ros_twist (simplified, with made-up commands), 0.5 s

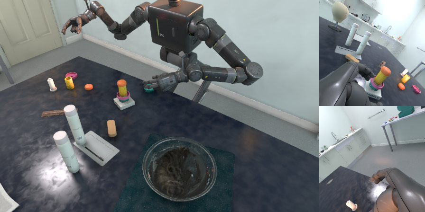R 452 -454 249, 78 40 -48, 41 -91 -9, 83, tips 15 -2 125, 23 96 126, 7 97 125, -10 40 66, -22 39 59. L 419 141 143, 10 -91 -39, -100 -9 -3, 61, tips 15 -11 125, 24 -87 126, 6 -87 125, -10 -40 65, -21 -39 59. Base. Camera 1103 758 765, -59 -48 -65, -64 77 1

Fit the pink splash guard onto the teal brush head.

right_twist: {linear: {x: 0.110, y: 0.036, z: -0.180}, angular: {x: -0.38, y: 0.59, z: 0.12}}
right_gripper: {position: 0.086}
right_thumb: {thumb_x: 0.000, thumb_y: 0.000, thumb_z: 0.000}
right_index: {index_x: 0.000, index_y: 0.000, index_z: 0.000}
right_middle: {middle_x: 0.000, middle_y: 0.000, middle_z: 0.000}
right_ring: {ring_x: 0.000, ring_y: 0.000, ring_z: 0.000}
right_little: {little_x: 0.000, little_y: 0.000, little_z: 0.000}
left_twist: {linear: {x: -0.119, y: 0.049, z: -0.093}, angular: {x: 0.39, y: 0.02, z: -0.10}}
left_gripper: {position: 0.076}
left_thumb: {thumb_x: 0.000, thumb_y: 0.000, thumb_z: 0.000}
left_index: {index_x: 0.000, index_y: 0.000, index_z: 0.000}
left_middle: {middle_x: 0.000, middle_y: 0.000, middle_z: 0.000}
left_ring: {ring_x: 0.000, ring_y: 0.000, ring_z: 0.000}
left_little: {little_x: 0.000, little_y: 0.000, little_z: 0.000}
cmd_vel: {linear: {x: 0.000, y: 0.000}, angular: {z: 0.000}}
